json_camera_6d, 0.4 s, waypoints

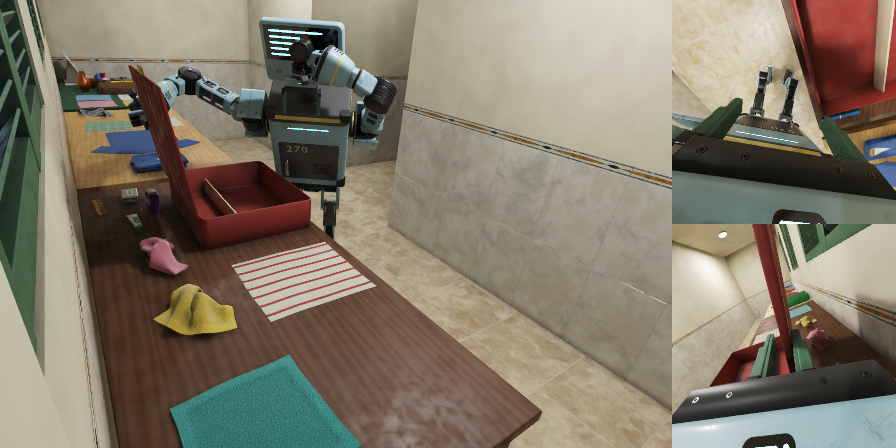R -647 -356 1388, 53 41 -74, -84 32 -43, 22. L -128 -413 1456, -6 83 56, -100 -7 0, 110. Base. Camera 654, 6 -89 -45
{"right": {"position": [-0.647, -0.356, 1.388], "rotation": [-0.061, -0.852, -0.519, -0.843, 0.323, -0.430], "gripper": 0.022}, "left": {"position": [-0.128, -0.413, 1.456], "rotation": [-0.043, 0.556, -0.830, -0.997, -0.073, 0.003], "gripper": 0.110}, "base": [0.000, 0.000, 0.000]}

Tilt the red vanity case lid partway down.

{"right": {"position": [-0.618, -0.364, 1.404], "rotation": [0.083, -0.891, -0.446, -0.842, 0.176, -0.510], "gripper": 0.022}, "left": {"position": [-0.127, -0.414, 1.456], "rotation": [-0.043, 0.556, -0.830, -0.997, -0.073, 0.002], "gripper": 0.110}, "base": [0.000, 0.000, 0.000]}
